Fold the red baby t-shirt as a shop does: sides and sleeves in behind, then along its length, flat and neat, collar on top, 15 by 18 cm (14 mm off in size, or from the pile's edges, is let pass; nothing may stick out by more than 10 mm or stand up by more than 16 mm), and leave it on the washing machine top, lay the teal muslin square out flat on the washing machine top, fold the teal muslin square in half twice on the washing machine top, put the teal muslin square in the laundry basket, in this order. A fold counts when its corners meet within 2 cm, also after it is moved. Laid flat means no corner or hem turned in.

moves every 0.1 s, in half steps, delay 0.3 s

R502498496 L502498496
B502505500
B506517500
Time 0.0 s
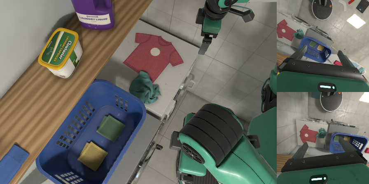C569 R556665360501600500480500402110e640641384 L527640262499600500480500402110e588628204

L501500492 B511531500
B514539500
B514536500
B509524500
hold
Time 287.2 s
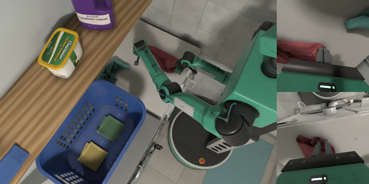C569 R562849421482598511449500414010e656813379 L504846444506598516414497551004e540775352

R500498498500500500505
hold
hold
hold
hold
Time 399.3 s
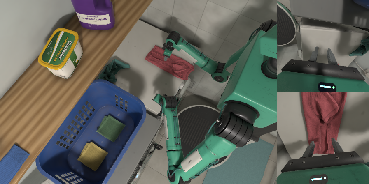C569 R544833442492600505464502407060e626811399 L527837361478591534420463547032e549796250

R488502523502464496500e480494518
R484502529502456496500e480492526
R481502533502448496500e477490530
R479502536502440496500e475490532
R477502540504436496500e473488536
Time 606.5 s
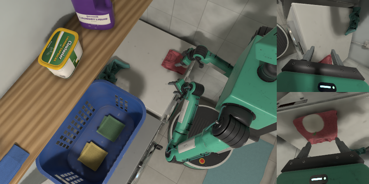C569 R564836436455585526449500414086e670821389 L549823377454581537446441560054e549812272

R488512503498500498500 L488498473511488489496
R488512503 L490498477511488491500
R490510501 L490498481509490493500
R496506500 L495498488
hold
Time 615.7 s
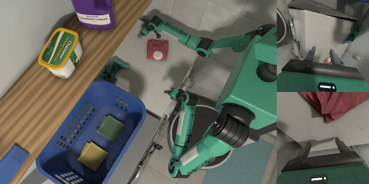C569 R501848503460587530444502417086e603801438 L543823367458581541430442542050e552809258

R512466481494512496500
R514474479493516493497
R516478473491522493500
R521480468491524493500
R523484460491526491500
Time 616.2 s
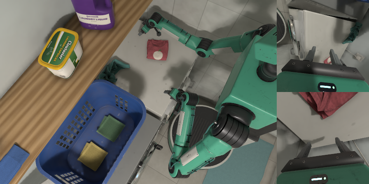C569 R503838499465589528438500422086e602801436 L543823367458581541430442542050e552809258

R526484456491528491500
R528486454491528491500
R528490452491528491500
R528492452491530491500
R528492454489530493497
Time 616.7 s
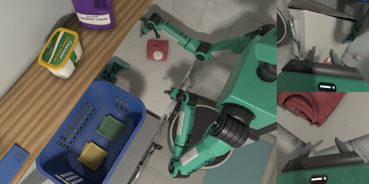C569 R510834489479594526420498440083e600803429 L543823367458581541430442542050e552809258

R527496460489530493500
R529500460488530495500
R527502460488530497500
R529502460490530497500
R527504462490530497500
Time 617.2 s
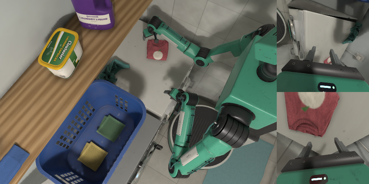C569 R516832479490597521408499462080e599805420 L543823367458581541430442542050e552809258

R527508466490528499500
R523508470490528499500
R522508474490526497497
R518510479490524497500
R515512485492524499500
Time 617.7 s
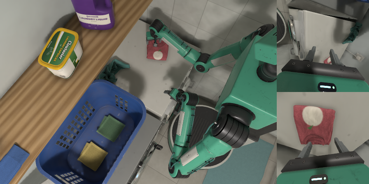C569 R523834469496599513401498488080e599807411 L543823367458581541430442542050e552809258

R511514489494520500500
R509518493496514500500
R506526497
R506532499498502500500
R504522500
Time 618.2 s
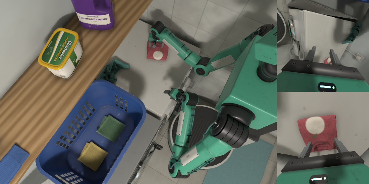C569 R527838465500600506400500509077e598807407 L543823367458581541430442542050e552809258

hold
hold
hold
R502500498
R502504500
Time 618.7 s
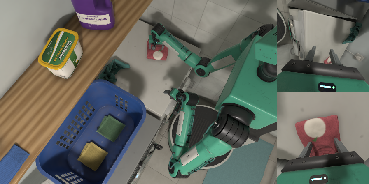C569 R527843464500600505401500511077e599807406 L543823367458581541430442542050e552809258

R502506500
R502508500
R502510500
R502510500
R502510498
R502510498
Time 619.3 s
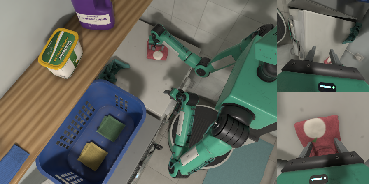C569 R527845464500600505401500511077e600808406 L543823367458581541430442542050e552809258

R502510500
R502510500
R504510500
R504512500
R502512500
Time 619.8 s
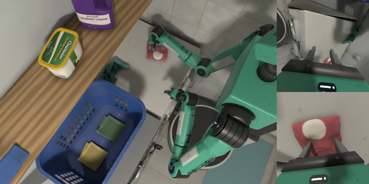C569 R527848464500600505401500511077e600808406 L543823367458581541430442542050e552809258

R502496500
hold
hold
hold
hold
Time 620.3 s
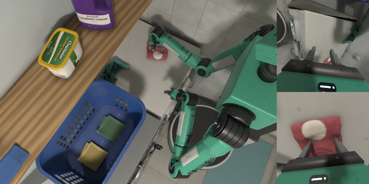C569 R527848464500600505401500511077e600808406 L543823367458581541430442542050e552809258

hold
hold
R502502500500498500500
R504502500502496500500
R504502500502494500500
R504502500502490500500
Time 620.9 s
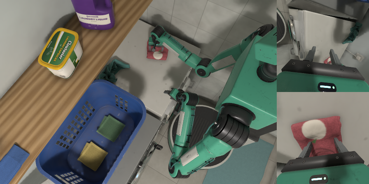C569 R527848464500600505401500511077e600808406 L543823367458581541430442542050e552809258

R502502502502486500500
R502502504500484500500
R502502504500484500500
R500502504502482500500
R500502506502480500500
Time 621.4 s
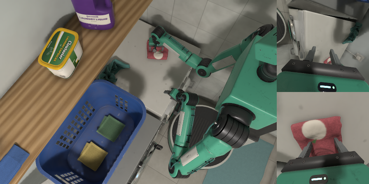C569 R527848465500600507400500501077e602809407 L543823367458581541430442542050e552809258

R497502508502480500500
R497500508502480500500
R495500508502478500500
R495502510502478500500
R495502510502478500500
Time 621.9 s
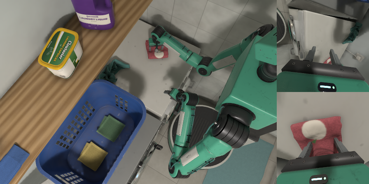C569 R526848466499600508401500486077e603809410 L543823367458581541430442542050e552809258

R497500510502476500500
R497500510502476500500
R495502512502476500500
R495502512504478502500
R497500512504478502500
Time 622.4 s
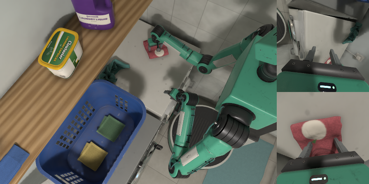C569 R525848468497599510406500465077e604809414 L543823367458581541430442542050e552809258

R497500510502476502500
R495500512502476502500
R495502512504478502500
R495500512504478502500
R497500512504480502500
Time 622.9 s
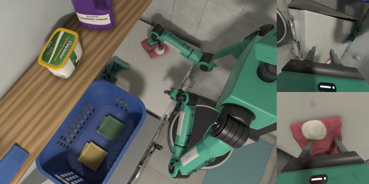C569 R523848471493599511415500448077e606809418 L543823367458581541430442542050e552809258

R497500512502480502500
R497502512502480502500
R495500512502482502500
R495500510502482502500
R497502510502484502500
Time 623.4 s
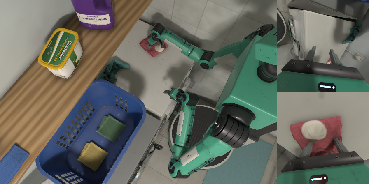C569 R522848474489599512426500433077e607809422 L543823367458581541430442542050e552809258

R497500508502484502500
R497500508502486502500
R497500508502488502500
R498500506502492502500
R500502504
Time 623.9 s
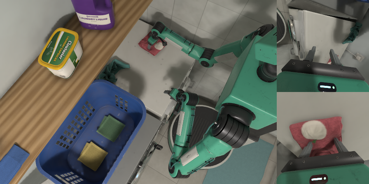C569 R520848476486598512436500423077e608809425 L543823367458581541430442542050e552809258

hold
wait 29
R502500502
R499500508500498500500
R497500516
R494500520502496500500
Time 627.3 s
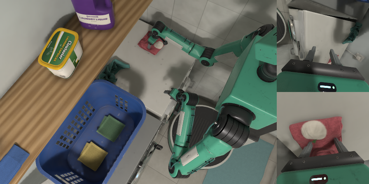C569 R520848477485598512440500420077e609809426 L543823367458581541430442542050e552809258

R494500522502496502500
R494498524502496502500
R492498527500496502500
R492498529500496502500
R492498529502496502500
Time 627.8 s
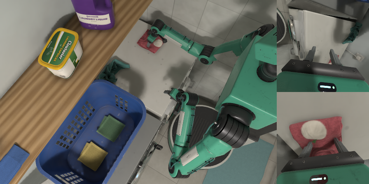C569 R518848483484598512443500418077e607807429 L543823367458581541430442542050e552809258

R492496527502496502500
R490496527502496500500
R490498527502496500500
R492496525500496502500
R494496524500496502500
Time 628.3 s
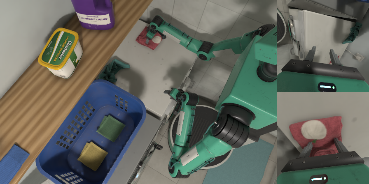C569 R515848489482598512446500416077e604803434 L543823367458581541430442542050e552809258

R494498522502496502500
R495498518
R497498514500498500500
R497498508
R500500502
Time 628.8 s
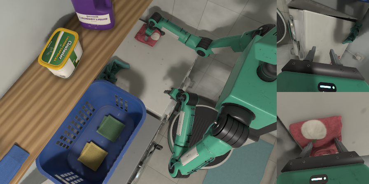C569 R513847496481597512449500414077e602800439 L543823367458581541430442542050e552809258

hold
hold
hold
hold
R502488498
R502476498
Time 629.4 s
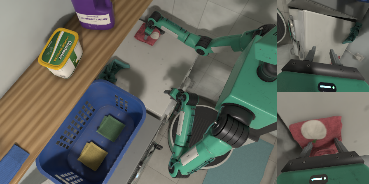C569 R512848497481598512449500414077e601799439 L543823367458581541430442542050e552809258

R502468498500500502500
R502466498
R504468496
R504472496500504500503
R504478498498514500500
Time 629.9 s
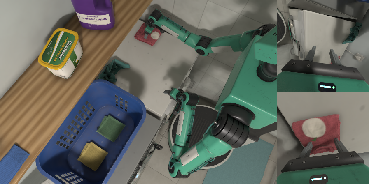C569 R513842496480597511449500414077e601799439 L543823367458581541430442542050e552809258

R504480498494524500500
R504482498492530501500
R504482496494534501504
R506484497494534500500
R508484499492534499500
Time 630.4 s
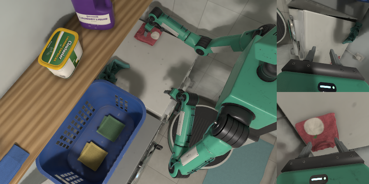C569 R513836496482598511437497423080e600798438 L543823367458581541430442542050e552809258

R506486500492536499500
R506488499492538499504
R506488499492538501500
R506488500492538501500
R506490500492538499500
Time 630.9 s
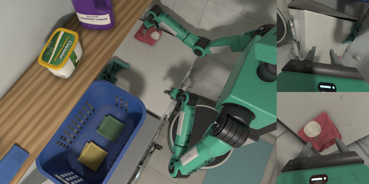C569 R515833496486599509413492451088e596797436 L543823367458581541430442542050e552809258

R506492499494536500504
R504492498494536500500
R504490500494538500500
R504490500496538500500
R506494500496536500503
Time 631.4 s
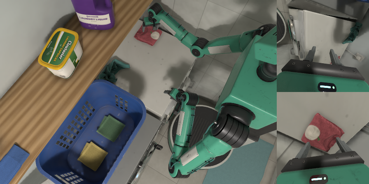C569 R516831496488599507402490484092e593795434 L543823367458581541430442542050e552809258

R504494500496534500500
R504494500496534500500
R504492498496532500500
R504494500496530500503
R504494500496530500500
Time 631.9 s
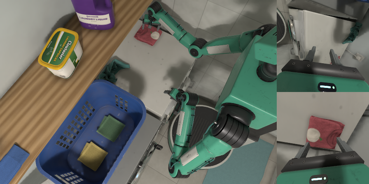C569 R516830497491599506401490514095e589793432 L543823367458581541430442542050e552809258

R504496500496528498500
R504496500496526500500
R502496500498522500500
R502498500498520500500
R502498498498518500500
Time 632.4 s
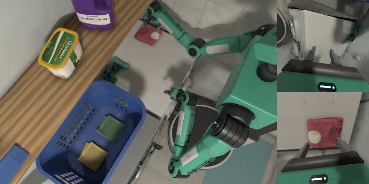C569 R517829497493600504409492540098e587791431 L543823367458581541430442542050e552809258

hold
R502496500500504500500
hold
hold
R495496484500500500497
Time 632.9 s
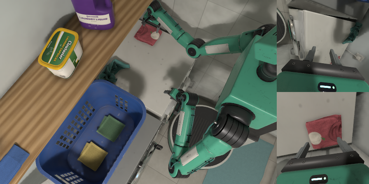C569 R517829497494600504414493551098e586791430 L543823367458581541430442542050e552809258

R489494467502500502500
R482492452502500502494
R478490446502500502489
R477492442502500502500
R475494438502500504493
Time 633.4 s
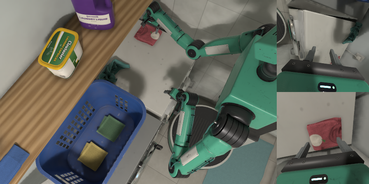C569 R515828492493600504414491551091e585792426 L543823367458581541430442542050e552809258

R473494434504500504500
R470494431504498504492
R468496427
R466498429502500504495e497504468
R466500429e507510483
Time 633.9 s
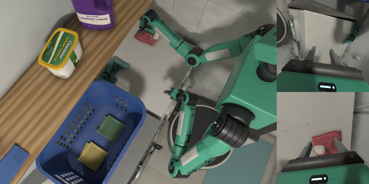C569 R506826473489599507415487550069e583794414 L543823367458581541430442542050e552809258

R468504427502500504495e512512495
R466504429502500504500e512510501
R466508429502500504496e510508505
R468512429e505504508
R467512433502500504496e500500500
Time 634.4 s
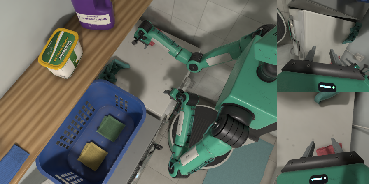C569 R498827456486599509415484550059e585796409 L543823367458581541430442542050e552809258

R469514437e498498502
R471514441500500504496e494496500
R472514446e492494499
R474512450502500502500e492492501
R479510458502500502500e493492509
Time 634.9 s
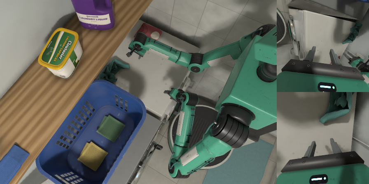C569 R489831438484598510416481550047e586797409 L543823367458581541430442542050e552809258

R485510467e495492512
R492506481500500502500e495494508
R499502494500500502497
hold
hold
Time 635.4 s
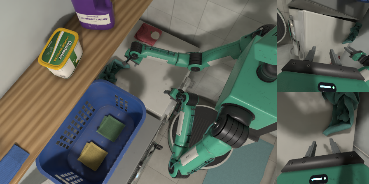C569 R483834428483598511416479550047e584796410 L543823367458581541430442542050e552809258

hold
hold
R496504500498500498497
R492512501497500494500
R488516503495500492494
R488522503493500489489
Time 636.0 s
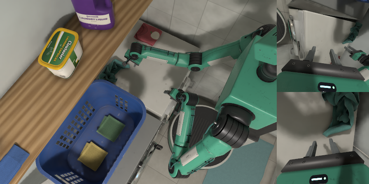C569 R483835428483598510416480550041e584795410 L543823367458581541430442542050e552809258

R490524503493500489500
R492526501493500489497
R494526500495500492500
R496524500495500494500
R500522500496500496500
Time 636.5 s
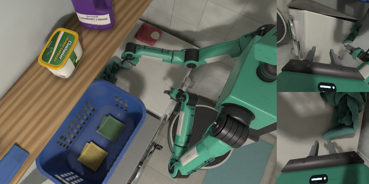C569 R479841428493600505414491551027e576786412 L543823367458581541430442542050e552809258

R500518502496500498500
R502510502498500498500
hold
hold
hold
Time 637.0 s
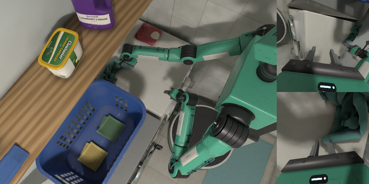C569 R477847428497600502414497551027e571780413 L543823367458581541430442542050e552809258

hold
R506498500
R506496500
hold
hold
hold
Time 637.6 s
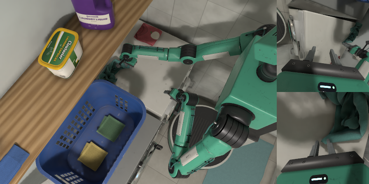C569 R478847428497600502414497551027e571780413 L543823367458581541430442542050e552809258

R504500500
R504504500
R506506500
R506506500
R504508502
R504510502
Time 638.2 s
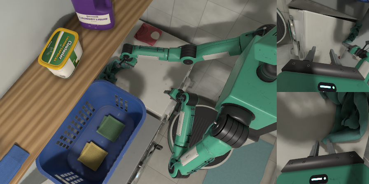C569 R478848428497600502414497551027e571780413 L543823367458581541430442542050e552809258

R504510500
R506510500
R506508500
R504496500
hold
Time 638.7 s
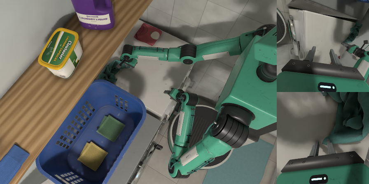C569 R478850429497600502414497551027e571779413 L543823367458581541430442542050e552809258

R504498500
hold
hold
hold
hold
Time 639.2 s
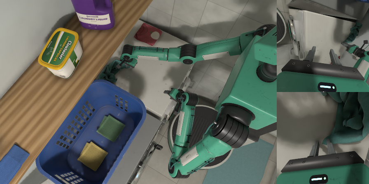C569 R478850429497600502414497551027e571780413 L543823367458581541430442542050e552809258

R504500500
R504502500
R504504500
hold
hold
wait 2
